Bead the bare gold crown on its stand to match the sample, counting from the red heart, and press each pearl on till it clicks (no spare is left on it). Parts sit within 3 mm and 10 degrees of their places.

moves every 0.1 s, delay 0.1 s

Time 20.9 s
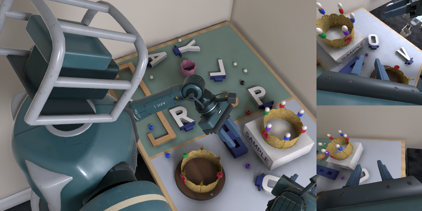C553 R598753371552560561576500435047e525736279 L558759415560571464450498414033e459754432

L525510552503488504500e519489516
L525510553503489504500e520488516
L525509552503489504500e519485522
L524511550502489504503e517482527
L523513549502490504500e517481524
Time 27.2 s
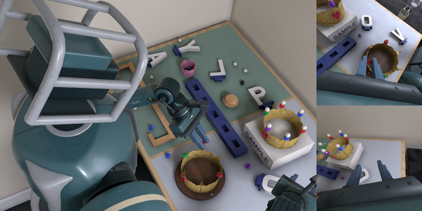C553 R598753371552560561576500435047e525736279 L532762409551579465443500418015e440755443

L500505500
L500506500
L500506500
L500506500
L500505500
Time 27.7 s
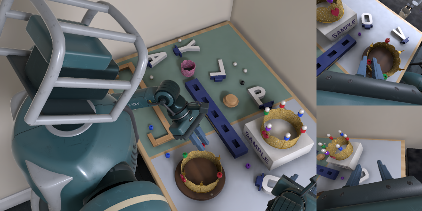C553 R598753371552560561576500435047e525736279 L532765409551579465443500418015e439755443

L500504500
L500503500
L500502500
hold
L500501500
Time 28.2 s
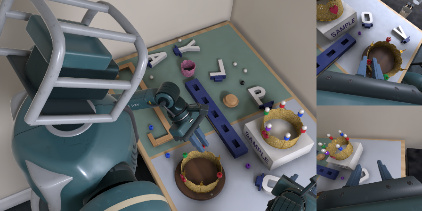C553 R598753371552560561576500435047e525736279 L532766409551579465443500418015e438755443

hold
hold
L500500500500500500515
hold
hold
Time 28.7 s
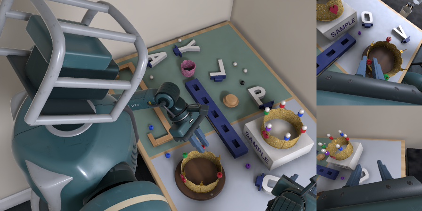C553 R598753371552560561576500435047e525736279 L532766409551579465443500418025e438755443

hold
L500497500
L500492500
L497486502e504499500
L492480506e502498503
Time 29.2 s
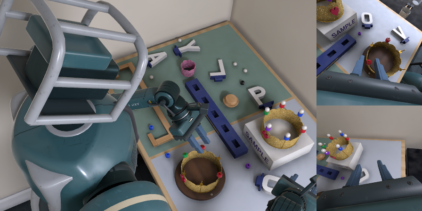C553 R598753371552560561576500435047e525736279 L531763409551579465443500418030e439755443

L482485513499503499500e487497511
L472500522497507497500e464493518
L464512527496510496503e446489520
L462515528495510495500e442484518
L462516528495510495500e445480516
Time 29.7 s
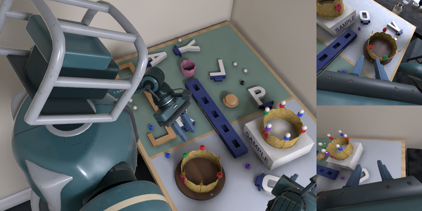C553 R598753371551560561576500435047e525736279 L515764422550573453432499426033e420750451

R500500500 L462516528496510496500e449477513
L462516529496510496500e456476509
L462517529495510495500e462478505
L465516526496509496500e470482502
L470514522497508496503
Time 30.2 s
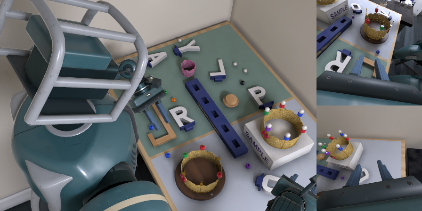C553 R598753371551560561576500435047e525736279 L495772437546565439421500439033e397739455

L479512515498506498500
L489512508
L496509503500501500500
L499505500
hold
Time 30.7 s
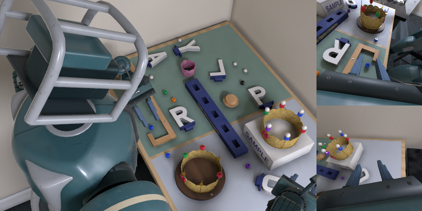C553 R598753371552560561576500435047e525736279 L491776440545563437418500442036e394737455

hold
hold
L500505500
L500510500
L500512500
L500513500
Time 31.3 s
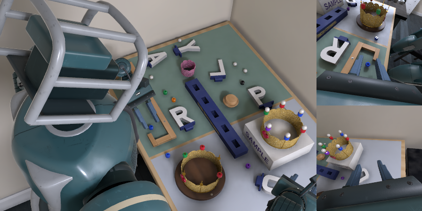C553 R598753371552560561576500435047e525736279 L491780440545563437418500442036e394738454

L500512500
L500510500
L500506500
hold
hold
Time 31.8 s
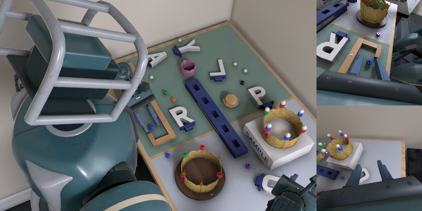C553 R598753371552560561576500435047e525736279 L491783440545563437418500442036e395739453

L500499500500500500464
hold
hold
hold
hold
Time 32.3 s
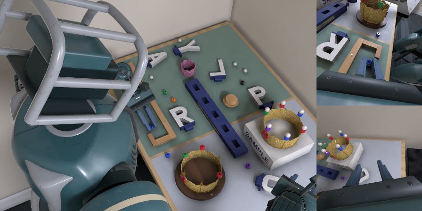C553 R598753371552560561576500435047e525736279 L491783440545563437418500442015e395739453

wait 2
L500495500
L500488499
L502476495
L507468489e501498504
L515467477500499500500
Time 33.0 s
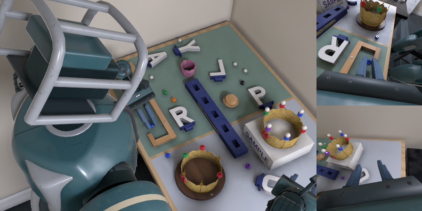C553 R598753371552560561576500435047e525736279 L492776438545563437418500442015e395737455

L523472465499498500500
L526476458499497499500
L528478456499497499500
L528479456500497499500e531523488
L528480456500497500500e536524483
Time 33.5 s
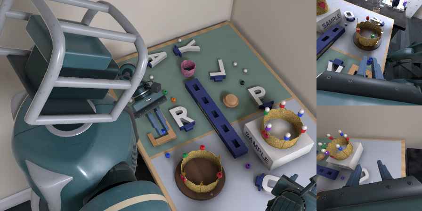C553 R598753371552560561576500435047e525736279 L505762416548563439421500438015e406745453

L527480456499496500500e539523480
L527479456499496500500e542521479
L527480457500497500500e545519475
L528480457500497499500
L527483457500497500500
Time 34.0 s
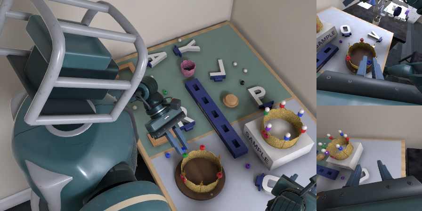C553 R598753371552560561576500435047e525736279 L518753395551563442425500434015e429756440

L525489459500497500500
L520505468
L513520479
L506523490
L502517497
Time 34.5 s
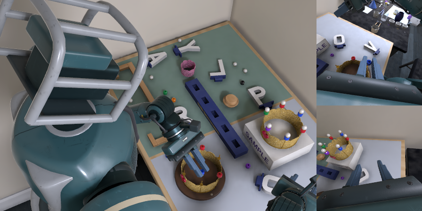C553 R598753371552560561576500435047e525736279 L529754378553563443427500432015e438758430

L500509500
hold
hold
hold
L500501501
L500503501e497501497
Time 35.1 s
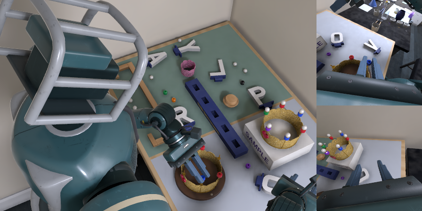C553 R598753371552560561576500435047e525736279 L529758378553563443427500432015e437758430

L500504500
L500505500
L500505500
L499504500
L500504500
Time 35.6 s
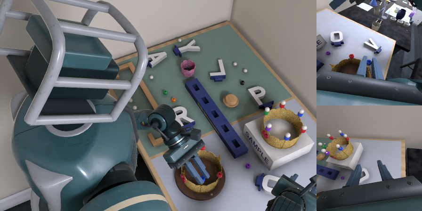C553 R598753371552560561576500435047e525736279 L529760378553563443427500432015e436758430

L500504500
L500504500
L500504500
L500504500
L500505500
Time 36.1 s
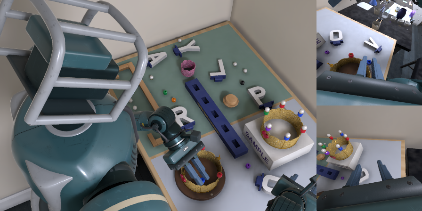C553 R598753371552560561576500435047e525736279 L529762378553563443427500432015e435758430

L500506500
L500506500
L500506500
L500505500
L500504500
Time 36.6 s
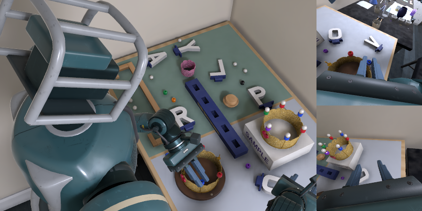C553 R598753371552560561576500435047e525736279 L529765378553563443427500432015e433758430

L500503500
L500502500
L500501500
hold
hold
L500501500500500500515
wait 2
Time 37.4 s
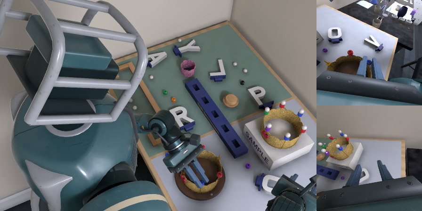C553 R598753371552560561576500435047e525736279 L529766378553563443427500432015e433758430

hold
hold
hold
hold
hold
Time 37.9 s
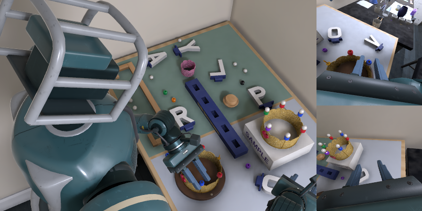C553 R598753371552560561576500435047e525736279 L529766378553563443427500432030e433758430

L500497500
L500492500
L504484501
L510476503
L523477506500498500500
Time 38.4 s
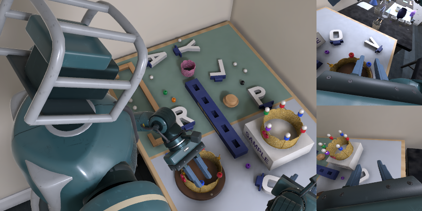C553 R598753371552560561576500435047e525736279 L532759379554563444427500431030e437758430

L539486511500495501500e538497493
L541494519501493501503
L530496528501492501500
L505497532501492501500
L477498530500492500500
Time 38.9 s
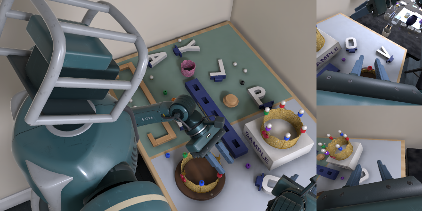C553 R598753371552560561576500435047e525736279 L545755390558564451436500423033e449756431

L458499527500492500500e452504508
L453499526500492500500e447501507
L453500525501492501500e445497507
L453501525501492501503e443493507
L455506523500493501500e441488506
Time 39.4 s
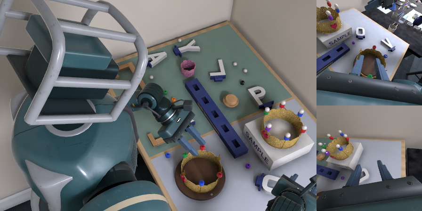C553 R598753371551560561576500435047e525736279 L522755404565565460448500415035e422756436

L459514521500495501500e440482505
L467522518500497500500
L475530513
L484534508500499500500
L491535504
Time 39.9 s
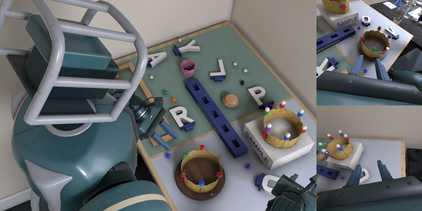C553 R598753371552560561576500435047e525736279 L506767412567565464452500412036e396746438

L496530502
L499521501
L500512500
hold
hold
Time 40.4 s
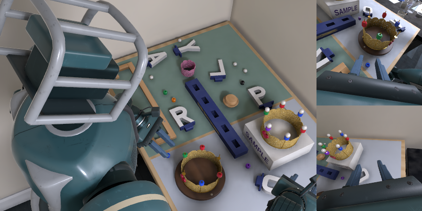C553 R598753371552560561576500435047e525736279 L505777413567565464452500412036e394745438

L500500500
hold
L500502500
L500506500
L500511499
L499514499
L499514499
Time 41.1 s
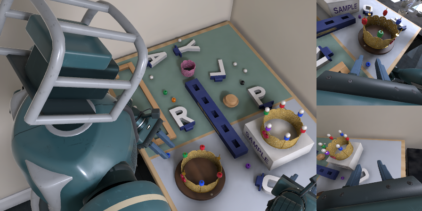C553 R598753371552560561576500435047e525736279 L505780413567565464452500412036e394745437

L500512500
L501507500
L500503500
hold
hold
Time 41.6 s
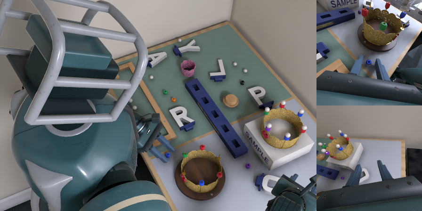C553 R598753371552560561576500435047e525736279 L505784412567565464452500412036e394745437

L500500501501500500464
hold
hold
hold
hold
hold
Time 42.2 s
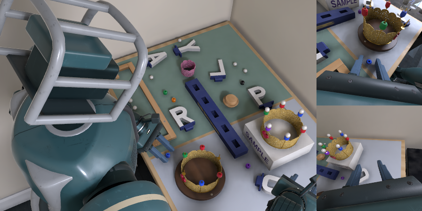C553 R598753371552560561576500435047e525736279 L505784413567566464452500412029e394745437

hold
hold
hold
hold
L500497500
L500492500
